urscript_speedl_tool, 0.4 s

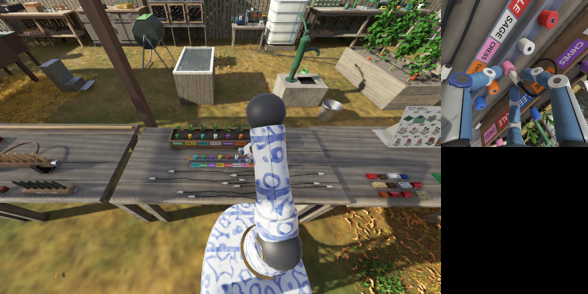R 157 738 536, -14 90 42, -15 -44 88, 33, tips 0 -30 147, 18 11 146, -19 11 147. Base. Head 0 51. Camera 826, 0 78 63, 100 0 0

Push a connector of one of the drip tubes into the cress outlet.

speedl(in_tool([0.002, 0.022, -0.017, 0.60, -0.13, 0.25]), a=5)
rq_move(178)
set_thumb([0.000, 0.000, 0.000])
set_index([0.000, 0.000, 0.000])
set_middle([0.000, 0.000, 0.000])
set_base([0.000, 0.000, 0.000])
set_head([0.00, 0.00])
